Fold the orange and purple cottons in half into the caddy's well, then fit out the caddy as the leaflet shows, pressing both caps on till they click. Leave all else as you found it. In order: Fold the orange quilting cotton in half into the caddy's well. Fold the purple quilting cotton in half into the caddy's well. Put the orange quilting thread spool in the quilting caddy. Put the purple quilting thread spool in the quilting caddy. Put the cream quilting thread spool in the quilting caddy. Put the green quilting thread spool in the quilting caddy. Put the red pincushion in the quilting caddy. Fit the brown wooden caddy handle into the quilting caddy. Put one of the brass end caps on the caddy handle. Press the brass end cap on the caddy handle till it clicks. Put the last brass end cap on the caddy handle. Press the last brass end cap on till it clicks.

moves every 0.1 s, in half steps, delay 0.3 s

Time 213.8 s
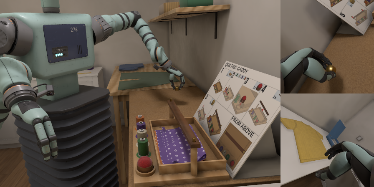C517 R451556352516596480562474426045t513510605i518568605m503568605e377568397 L545577531500600501403500525014t513475605i518447605m503449605e495485586

L473470399500514500500
L472468397499512498500
L474468396497510500500m501502499
L475468398498510501500
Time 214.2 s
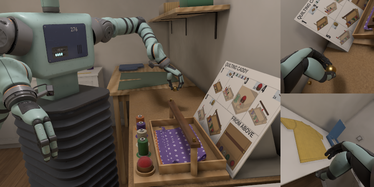C517 R451556352516596480562474426045t513510605i518568605m503568605e377568397 L539571507500600501407500536014t513475605i518447605m503449605e502503582

L475470405500508500500
L477472411499506498500
L482478432499506498500
L486486456
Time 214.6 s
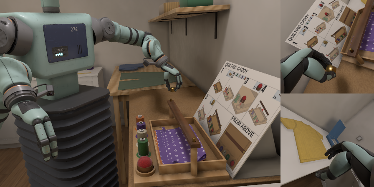C517 R451556352516597480562474426045t513510605i518568605m503568605e377568397 L534565487500600500409500542014t513475605i518447605m504449605e510518572

L492494479
L497500495498500501500
hold
hold
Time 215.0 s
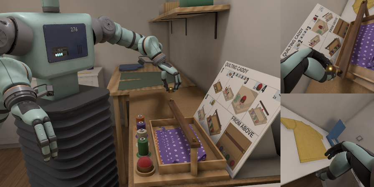C517 R451557352516597480562474426045t513510605i518568605m503568605e377568397 L530561471500600500411500546014t513475605i518447605m504448605e518527556

L498498501
hold
hold
hold
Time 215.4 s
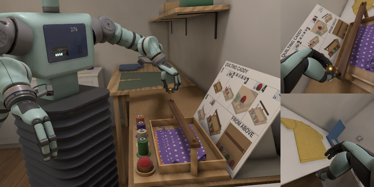C517 R451557352516597480562474426045t513510605i518568605m503568605e377568397 L530562471500600500411500546014t513475605i518447605m504448605e518527556

hold
L498498504
hold
L498498501
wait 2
L498506501
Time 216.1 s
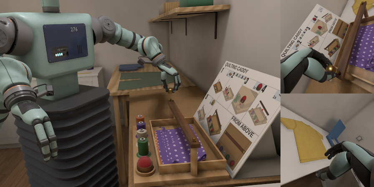C517 R451556352516597480562474426045t513510605i518568605m503568605e377568397 L530562471500600500411500546014t513475605i518447605m504448605e518527556

L498514501498500501500
L498518501
L498518501497500500500
L498516501
L498514501
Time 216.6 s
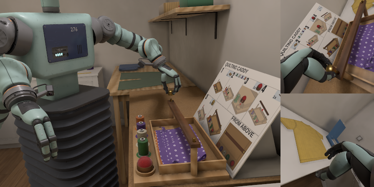C517 R451557352516597480562474426045t513510605i518568605m503568605e377568397 L530565471499600499411500546014t513475605i518447605m504448605e517528557

L498514501
L498514501
L498508501
hold
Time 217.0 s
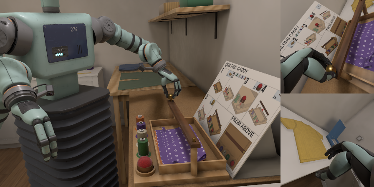C517 R451556352516597480562474426045t513510605i518568605m503568605e377568397 L530569471499600498411500546014t513475604i518447605m504448605e515531558

hold
hold
Lt501494499i499505499m500502500
Lt500501500i500501500m500501500
Li500499500m500499500
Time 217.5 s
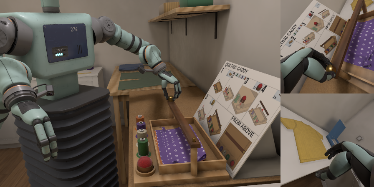C517 R451556352516597480562474426045t513510605i518568605m503568605e377568397 L530571472500600498411500546014t513475604i518447605m504448605e514532558

Lt500501500i500498500m500498500
Lt500502500i500498500m500497500
Lt500503500i500497500m500497500
Lt500504500i500496500m500495500
Lm500495500
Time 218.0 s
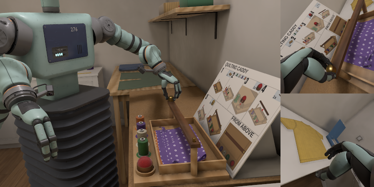C517 R451557352516597480562474426045t513510605i518568605m503568605e377568397 L530571472500600498411500546018t513477605i518445606m504447605e514532558

hold
hold
hold
Li499500500
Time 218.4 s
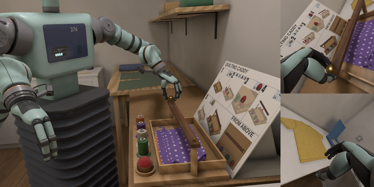C517 R451557352516597480562474426045t513510605i518568605m503568605e377568397 L530571472500600498411500546026t513480605i518441606m504442605e514532558

L499486498
L500468500
L509464496
L524478488
L527494486
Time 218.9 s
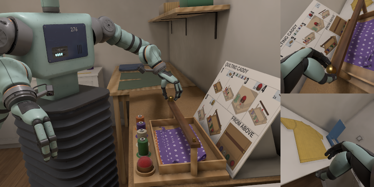C517 R451556352516597480562474426045t513510605i518568605m503568605e377568397 L530569471500600498411500546028t513481605i518440606m504440605e515531558

L514508492
L504512499
L500514503
L498520501
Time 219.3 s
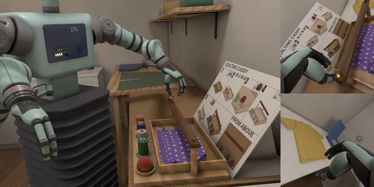C517 R451557352516597480562474426045t513510605i518568605m503568605e377568397 L534565469499600498411500546028t513481605i517440606m504440605e517529555

L501526502
L503528500
L503530500
L504528502
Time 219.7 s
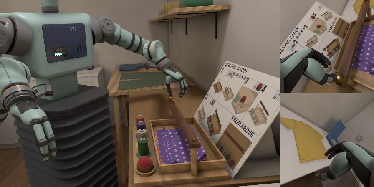C517 R451556352517596480562474426045t513510605i518568605m503568605e377568397 L534567469499600498411500546027t513481604i517440606m504440605e517530555

L504520502
L500508503t501502501
L495492503
L484488509t500504501i500499500m500498500
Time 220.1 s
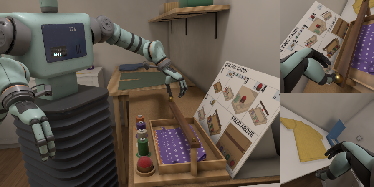C517 R450556352517596480562474426045t513510605i518568605m503568605e377568397 L534567469498600498411499546027t513480604i517440606m504440605e517530555

L471496515
L470510513t500501500m500499500
L483526507
L496526501
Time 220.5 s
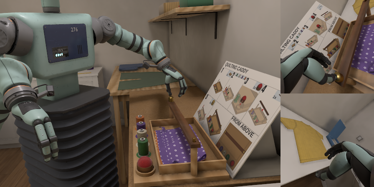C517 R452557352516597480562474426045t513510605i518568605m503568605e377568397 L533566470499600498411500546030t513482605i517440606m504440605e516530557

L500514500
hold
hold
Lt500494500i500506500m500505500
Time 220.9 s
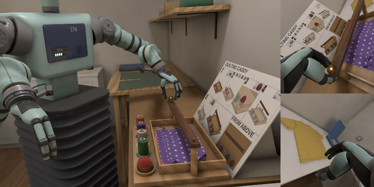C517 R451556352517596480562474426045t513510605i518568605m503568605e377568397 L530571471500600498411500546030t513483605i517439606m504439605e514533558

hold
Li500507500m500505500
Lt500495500i500507500m500505500
Lt500496500i500502499m500505500
